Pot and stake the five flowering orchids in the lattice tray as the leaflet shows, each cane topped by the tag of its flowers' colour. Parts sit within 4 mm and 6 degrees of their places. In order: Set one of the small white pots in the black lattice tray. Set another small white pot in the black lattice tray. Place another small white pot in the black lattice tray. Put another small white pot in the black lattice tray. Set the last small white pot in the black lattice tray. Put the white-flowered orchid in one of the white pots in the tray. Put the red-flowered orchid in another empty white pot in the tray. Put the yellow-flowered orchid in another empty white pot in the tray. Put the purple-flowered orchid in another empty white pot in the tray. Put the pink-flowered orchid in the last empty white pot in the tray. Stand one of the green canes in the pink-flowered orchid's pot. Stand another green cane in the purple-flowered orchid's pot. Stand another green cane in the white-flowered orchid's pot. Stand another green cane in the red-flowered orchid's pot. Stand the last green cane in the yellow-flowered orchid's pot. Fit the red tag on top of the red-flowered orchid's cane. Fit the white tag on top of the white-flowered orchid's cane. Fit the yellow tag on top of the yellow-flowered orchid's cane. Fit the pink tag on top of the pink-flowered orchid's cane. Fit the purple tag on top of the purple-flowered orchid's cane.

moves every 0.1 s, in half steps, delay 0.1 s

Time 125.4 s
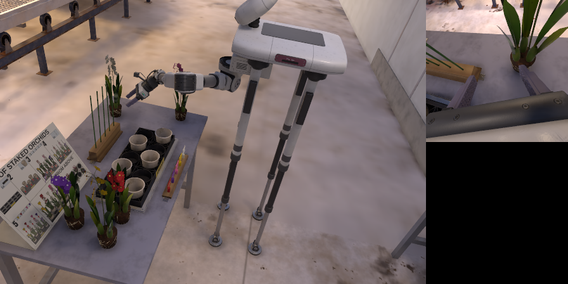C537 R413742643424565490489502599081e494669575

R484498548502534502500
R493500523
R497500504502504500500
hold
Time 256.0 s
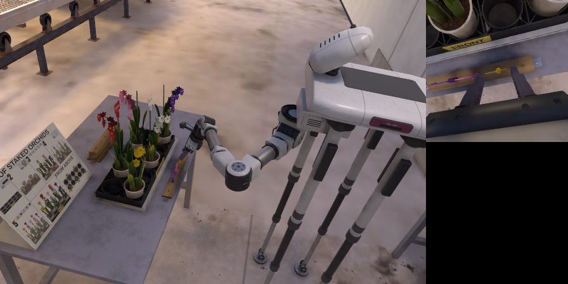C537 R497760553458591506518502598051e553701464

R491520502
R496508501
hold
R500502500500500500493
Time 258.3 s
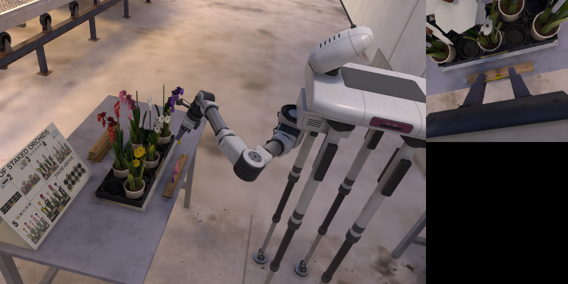C537 R492717540458591507518501598043e561680459

R448424434e513478495
R445426431
R445426429
R445428429
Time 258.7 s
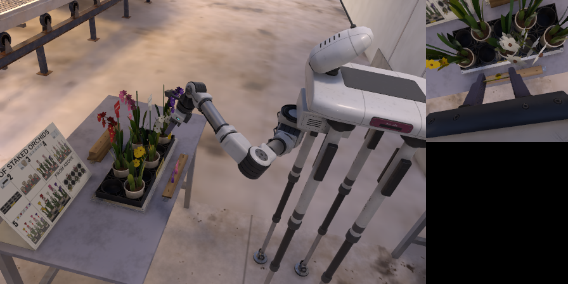C537 R480699524459591507519500598043e563675458

R443428431
R443428431
R443428431
R442430433
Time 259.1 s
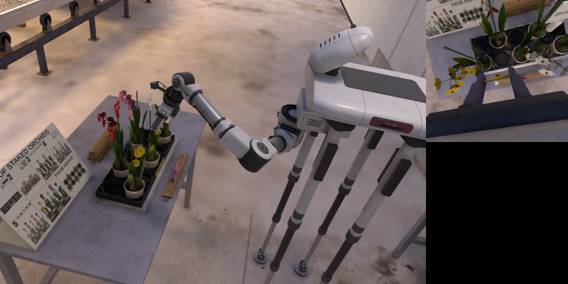C537 R469684509459591508519500598043e561668462

R442432435
R448440444
R458454457
R474474476
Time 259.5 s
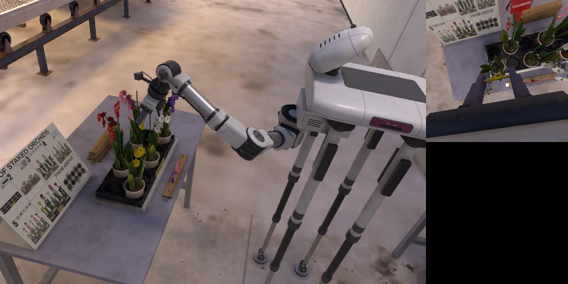C537 R458670497460591508519500598043e556661469

hold
hold
hold
R485514503
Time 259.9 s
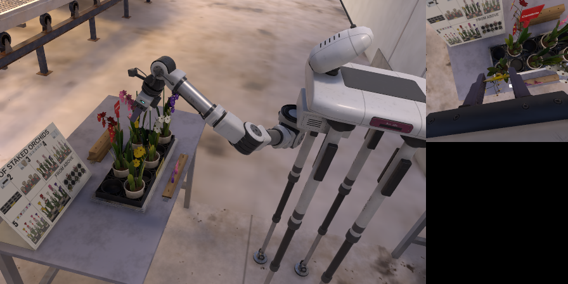C537 R456668495459591508519500598043e555661470

R470526506
R468534508
R476532505
R489530502
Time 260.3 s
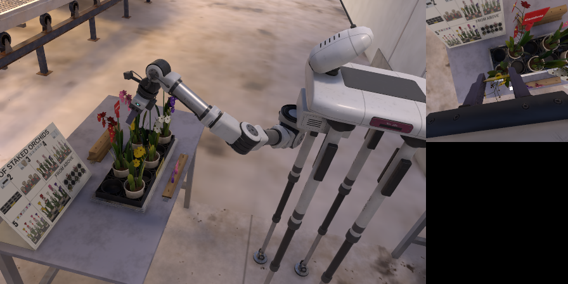C537 R451673496459591508519500598043e552662472

R500524500
R518526493
R530528486
R524530484
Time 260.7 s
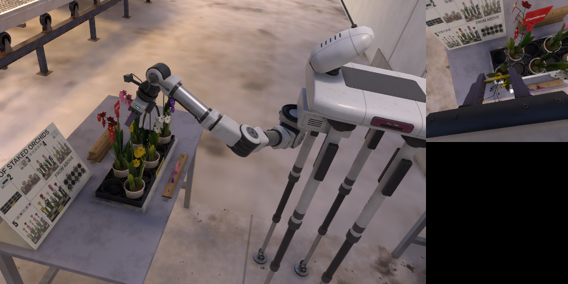C537 R453675496457590508519501598044e555665468

R506526491
R494516501
R489514506
R485516505
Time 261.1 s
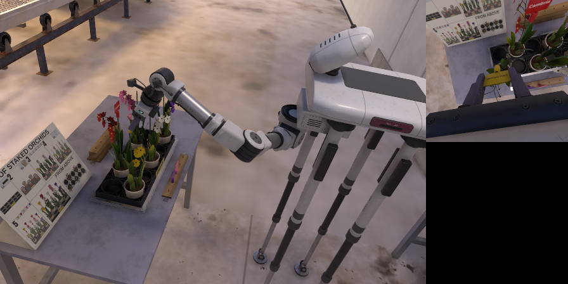C537 R454678495458590508519500598044e555666467

R483516503
R487516501
R495510503
R498510500
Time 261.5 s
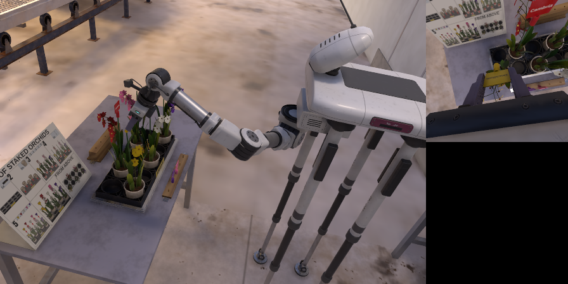C537 R451679495458591508519500598043e553666469

hold
R498510500
hold
hold
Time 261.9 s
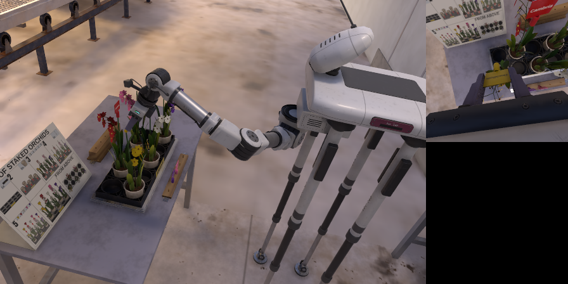C537 R451679495458590508519500598043e553666469

R505504497500500500500
R511500496
R517498495
R519498498
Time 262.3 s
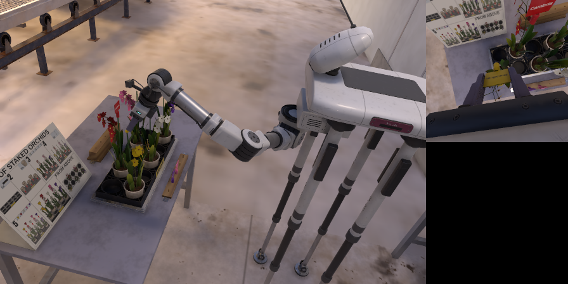C537 R453679495458590508519501598043e555666467

R517494497
R513490499
R511484498
R511480498
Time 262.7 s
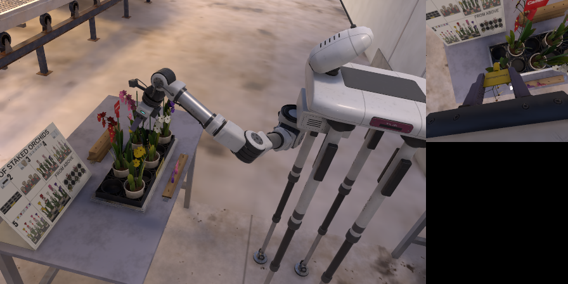C537 R456677494458590508519500598043e557666466

R513476497
R515476497
R521480496
R523484497
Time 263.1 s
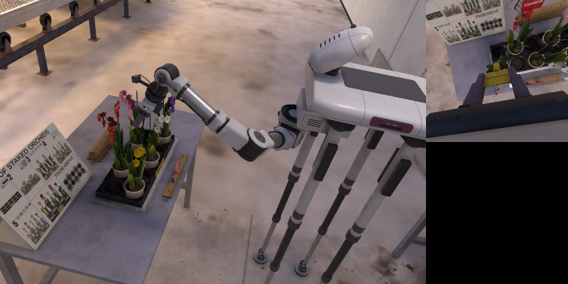C537 R459673494458590508519500598043e558664465

R515490497
hold
hold
R500502500
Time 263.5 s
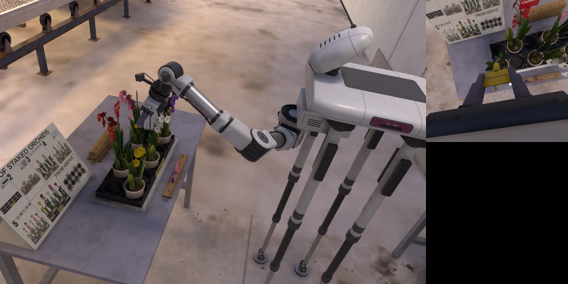C537 R461671493458590508519500598043e561663464

R504504503
R517518518500502498500e502516492
R529536537499504494500
R542554556498506491500
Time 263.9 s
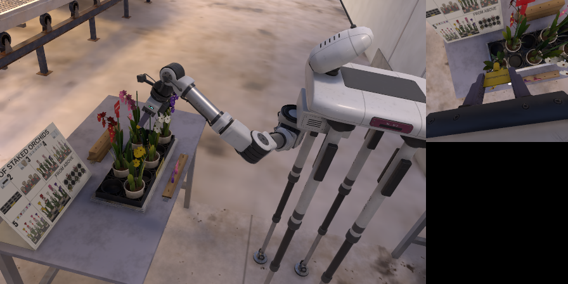C537 R464675497460591508520500598043e561666463

R552564566498508491500
R555568571498508489500
R555570571500508490500
R555570571498510489500
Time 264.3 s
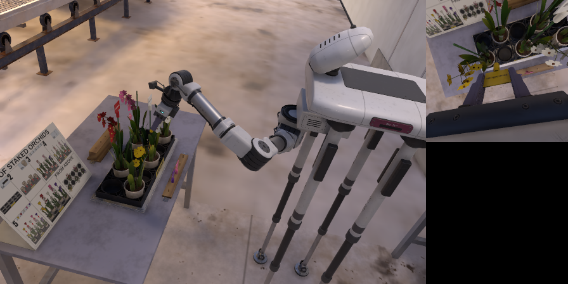C537 R475689511466594508525501597043e563671460

R553572570498510489500
R551570572498512489500
R551572572497512487500
R549572571497514487500
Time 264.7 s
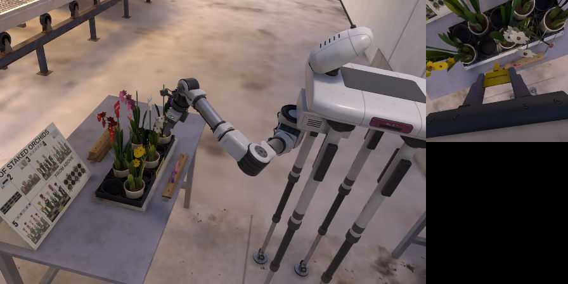C537 R486704526473596508533501594043e561675460

R545574570497514487500
R540576572497516487500
R536578571495516487500e457530530
R533580570493510486500
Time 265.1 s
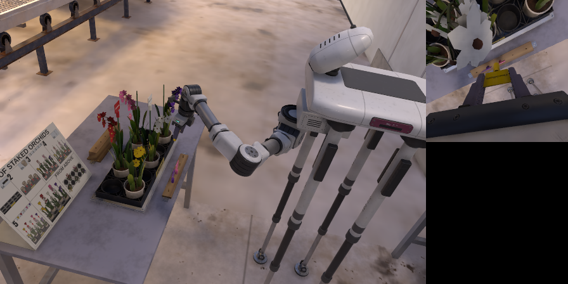C537 R493718540482598508542501591043e556679462

R529582567493504486500
R527584565493494486500
R525586564495484485500
R524586562495476485500
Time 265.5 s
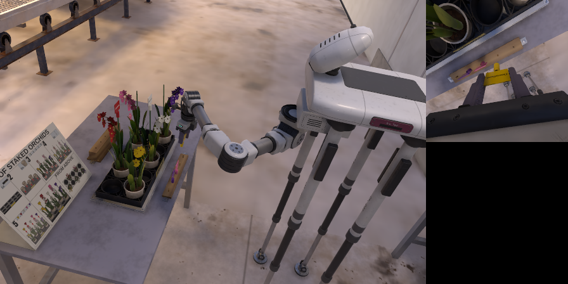C537 R499735554493600502542501591043e546684471

R522584560495470485500
R520574551497472487500
R514558540496476489500
R508532522499486494500
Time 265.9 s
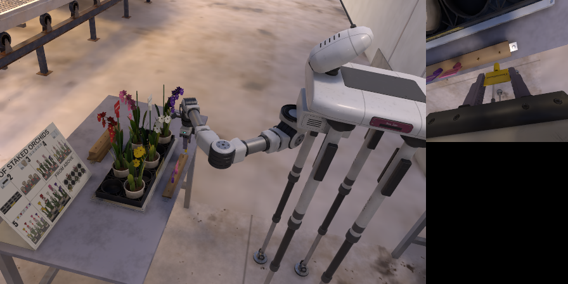C537 R504753566504600498521501598043e536692484

R502510509500494498500
hold
hold
R491504502500500502500
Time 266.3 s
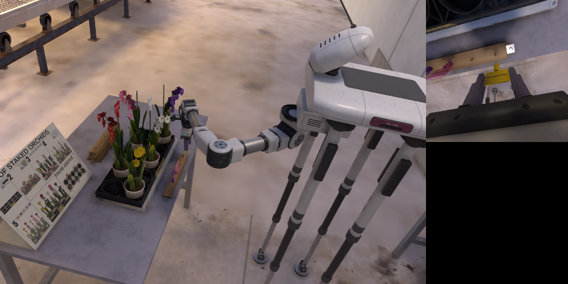C537 R504755567505600498519501598043e536693485

R483508505501500504500
R483510505501500504500
R487512501
R494520501500500502500e500516500
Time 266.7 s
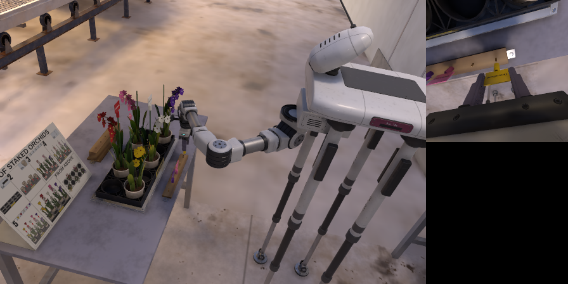C537 R501757568503600499519501598043e535694486

R498526500e500520502
R500528500
R500526500
R500526500
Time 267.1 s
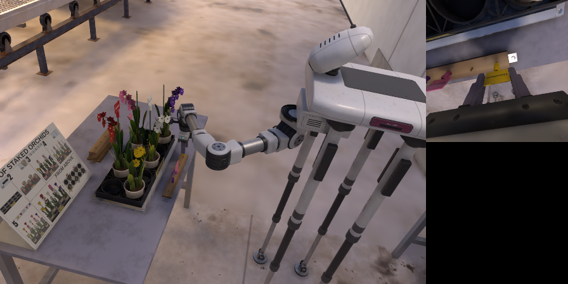C537 R501762568502600499519501598043e535697486

R500520500
R500512500
hold
hold
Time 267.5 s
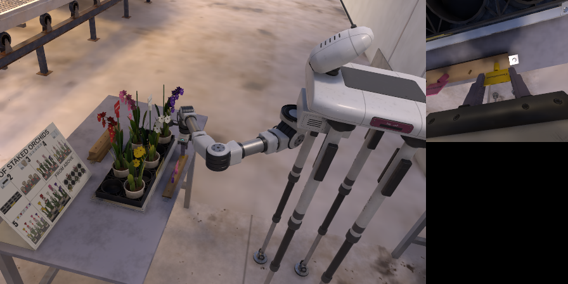C537 R501764568502600499518501598043e535698486

R500508498500500500510
hold
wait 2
R500506500
hold
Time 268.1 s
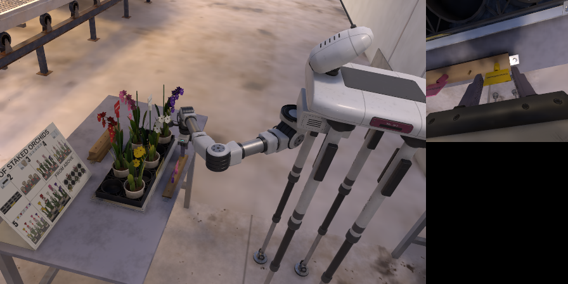C537 R501765568502600499518501598053e535699486

R502482500
R504456501
R509440498502500509500
R513440499504500521500
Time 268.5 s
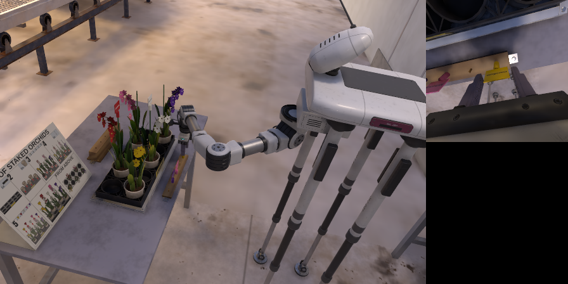C537 R501759568501600499519501598053e536695485

R513452497507500534500
R515464497509500545500
R515474497509500547500
R515480497508500542500
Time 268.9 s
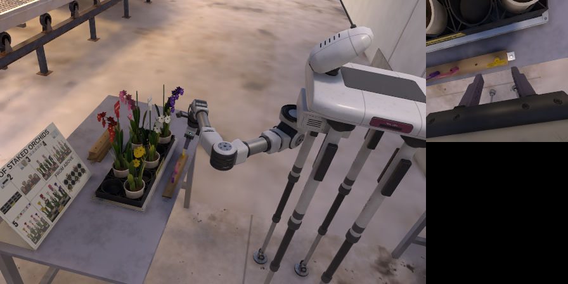C537 R504750568474596504518501598053e541689477

R511486498506500530500
hold
hold
hold
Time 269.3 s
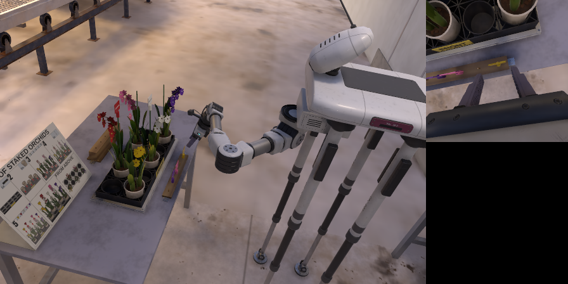C537 R506747567457590507518501598053e543688474

hold
R489522502
R479544504
R473558505
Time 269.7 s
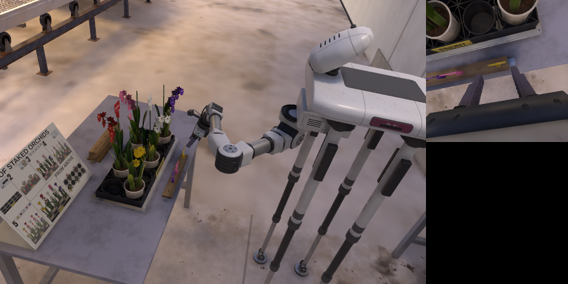C537 R505749567458590507518501598053e543689474

R474558505
R478548506
R485534505500500500493
R492520500
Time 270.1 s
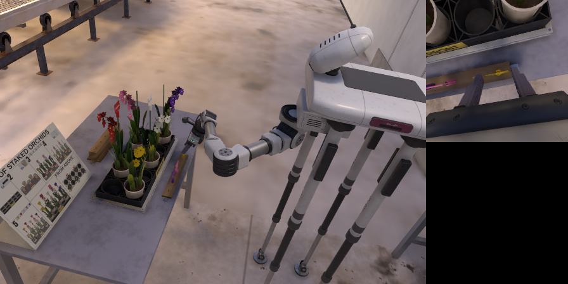C537 R499762569458590507518501598053e541696477

R496510499
hold
R500500500500500500493
hold
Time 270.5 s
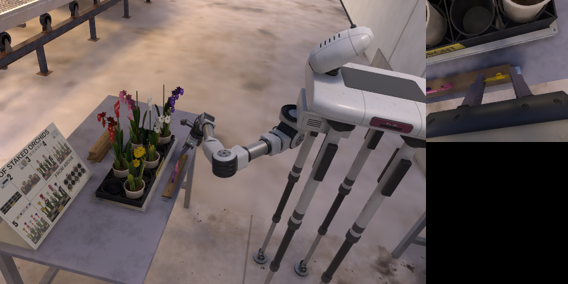C537 R498764568458590506518501598046e541697477

R500500500500500500493
hold
hold
R500476500500500500504
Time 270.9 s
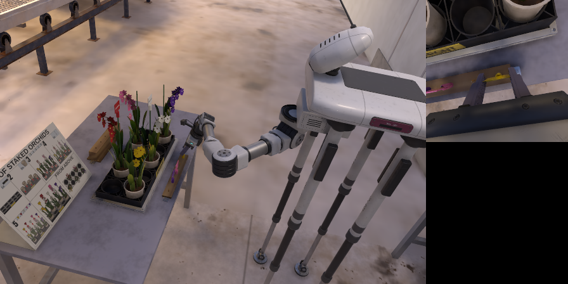C537 R498764568458590506518501598043e541697477

R500454500
R498442491
R494444480500498500500
R490442469500494500500
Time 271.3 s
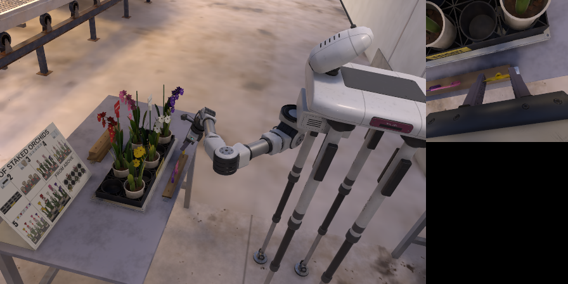C537 R498754567458590506518501598043e541693476

R490438461500492500500
R487430446500490500500
R483422433500488500500
R478418426500488500500
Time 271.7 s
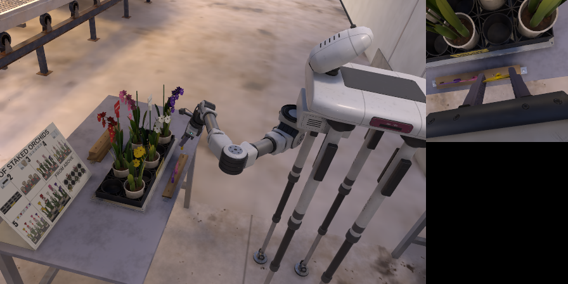C537 R495738556457590504510501599043e549684468

R477418426500492500500
R474420429
R473420431
R469420430498506500500
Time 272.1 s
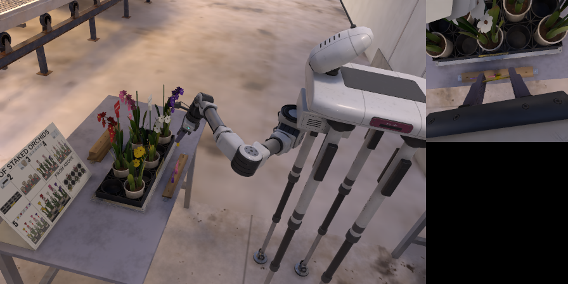C537 R491723542457590503507501600043e557678462

R467420432498512500500
R464420435500516500500e528492483
R464418435500518500500
R462420437500520500500
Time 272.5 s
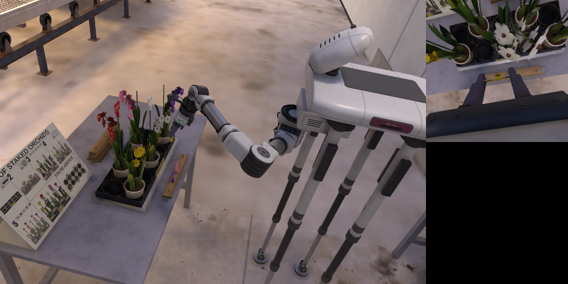C537 R485706528458591506516501599043e565674457

R458422436500520502500
R454424437500516502500
R450426437500510500500
R444428437
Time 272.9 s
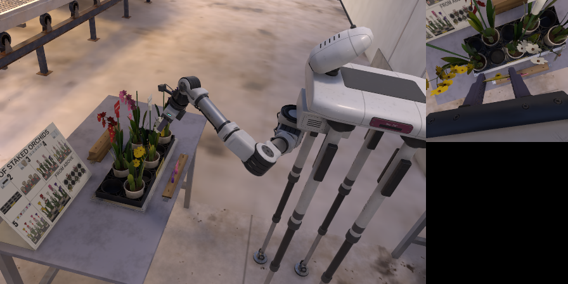C537 R476689515460591512529500596043e566672457

R440432436500498500500
R437436438498492502500
R435440440498486502500
R441448449498484502500
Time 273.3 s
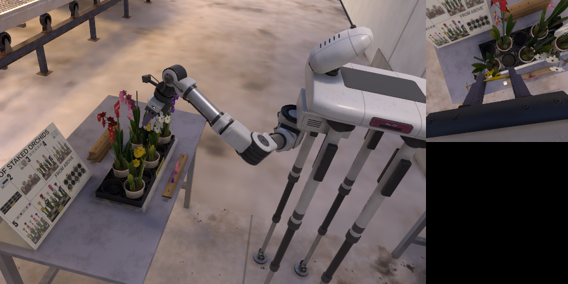C537 R462674500460591511526500597043e560663465

R451460459500486502500
R472478476500490502500
hold
hold
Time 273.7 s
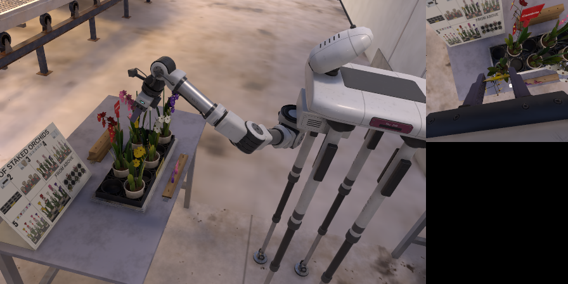C537 R456668494459591508519500598043e556659470

hold
hold
R485508503
R473514505
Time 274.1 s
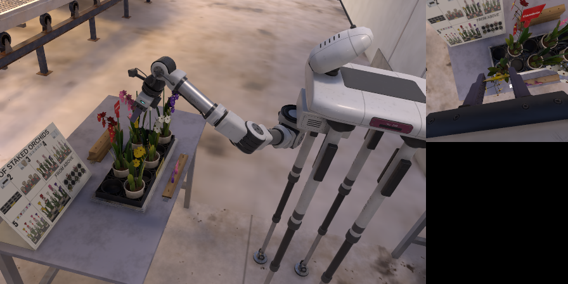C537 R455669494459591508519500598043e555659470

R468518508
R474518505
R485520503
R496526501
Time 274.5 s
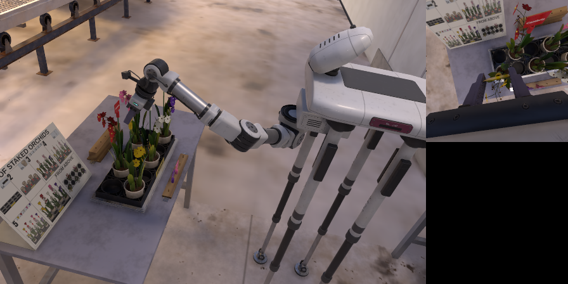C537 R450672496459591508519500598043e552661473

R500528500
R504526499
R519518496
R534510493
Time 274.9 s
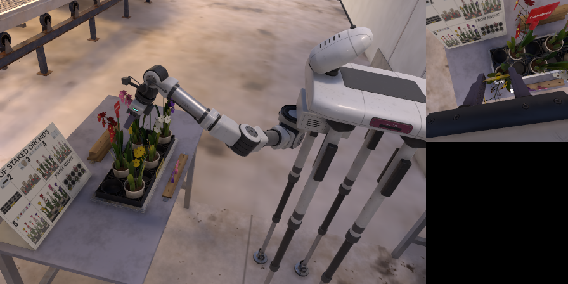C537 R451678495459591507519500598043e554664470

R529504496
R513504499
R494506501
R485508503
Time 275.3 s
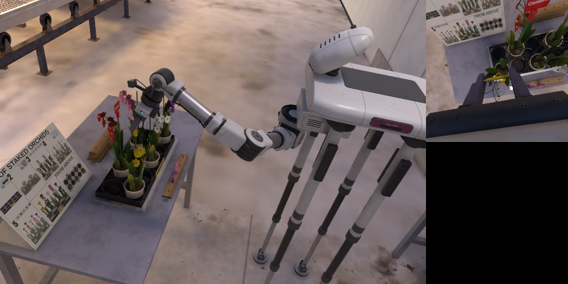C537 R454679495459591508519500598043e557665467

R485506503
R485506501
R489504502
R493504503
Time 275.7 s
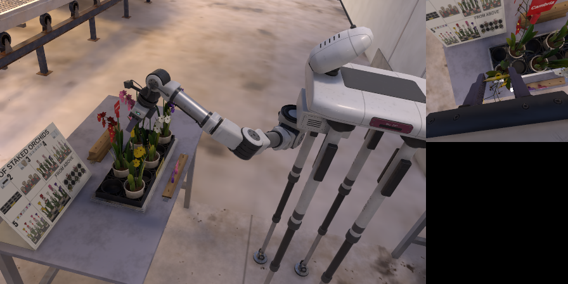C537 R451680495459591508519500598043e554665469

hold
hold
R500502500500500500516
hold
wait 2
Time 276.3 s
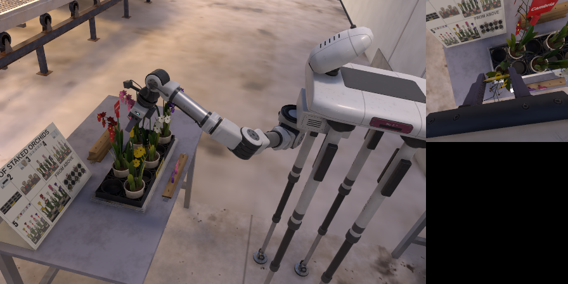C537 R451680495459591508519500598043e554665469

hold
hold
R502496500
R509474498
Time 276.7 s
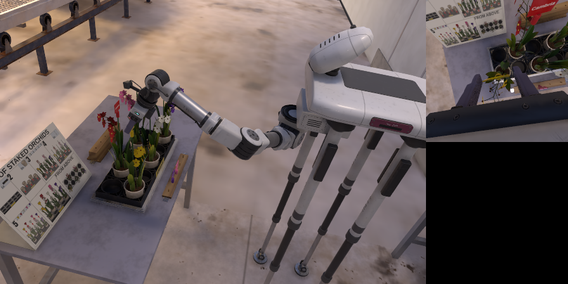C537 R451681495459591508519500598059e554665469

R517452497
R530448502500500502500
R540464512501500504500
R552500525502502509500
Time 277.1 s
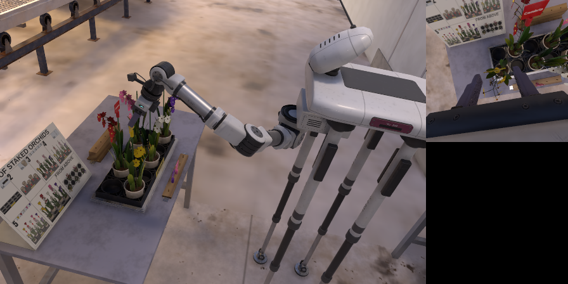C537 R457671496457590508519500598059e558661467

R560536537502502511493e550536445
R564562544502502511500
R564574548502500509500
R560580545503498505500
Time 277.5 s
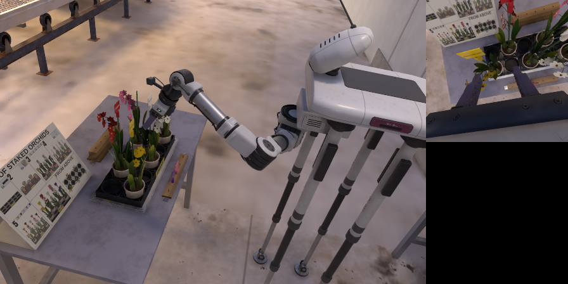C537 R468680503451587509519501598059e566667459

R558584545502494500500
R555588542501492496500
R552590543499490494500
R551590541500488492500
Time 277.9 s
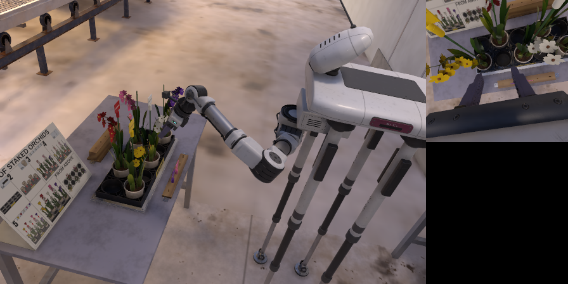C537 R481700514450587506513501599052e574675452

R549592541500488490500
R547594540500490490500
R544594542500492492500e485532503
R542592543499498494500
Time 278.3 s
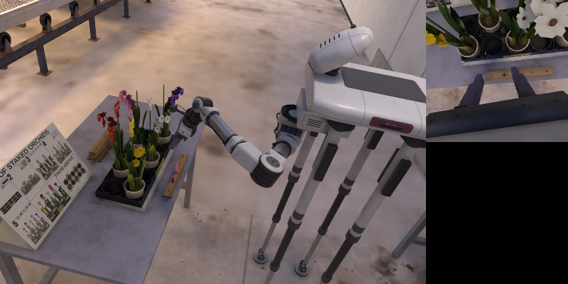C537 R490720522455589502506501600052e573681451

R538594545499502494500
R536594544499508496500
R531592545500514498500
R526578542500518500500
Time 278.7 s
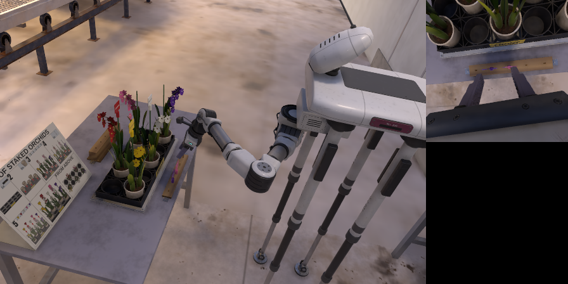C537 R497737530457590502509502600052e570687452

R518562532500516500500
R510536518
hold
hold
